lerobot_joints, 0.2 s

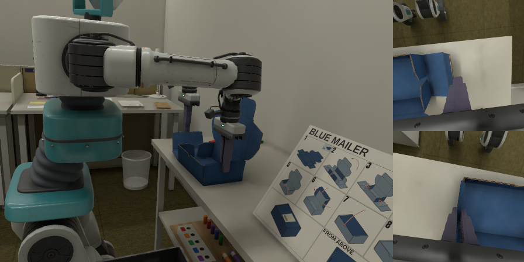R joints 90 13 -105 80 -88 75 -115, 492 -39 59, 0 -1 -100, -2 100 -1, 8. L joints 81 55 -86 96 84 -87 42, 484 304 99, 0 1 -100, -3 100 1, 0. Torso joints 357. Base. Camera -11 -870 447, 41 87 -27, 91 -40 8
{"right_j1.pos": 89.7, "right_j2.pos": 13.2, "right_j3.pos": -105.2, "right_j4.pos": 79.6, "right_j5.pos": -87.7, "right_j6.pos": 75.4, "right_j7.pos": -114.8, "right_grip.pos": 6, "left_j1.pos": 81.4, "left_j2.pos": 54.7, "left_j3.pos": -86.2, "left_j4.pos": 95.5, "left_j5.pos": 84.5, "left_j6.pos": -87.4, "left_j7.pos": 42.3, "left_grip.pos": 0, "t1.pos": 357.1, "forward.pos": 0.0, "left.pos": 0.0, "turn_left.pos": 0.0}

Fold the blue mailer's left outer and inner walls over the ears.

{"right_j1.pos": 89.8, "right_j2.pos": 12.9, "right_j3.pos": -105.3, "right_j4.pos": 79.4, "right_j5.pos": -87.6, "right_j6.pos": 75.5, "right_j7.pos": -114.7, "right_grip.pos": 4, "left_j1.pos": 84.3, "left_j2.pos": 50.8, "left_j3.pos": -86.4, "left_j4.pos": 96.9, "left_j5.pos": 86.3, "left_j6.pos": -89.3, "left_j7.pos": 47.5, "left_grip.pos": 31, "t1.pos": 356.2, "forward.pos": -0.1, "left.pos": 0.0, "turn_left.pos": 0.0}
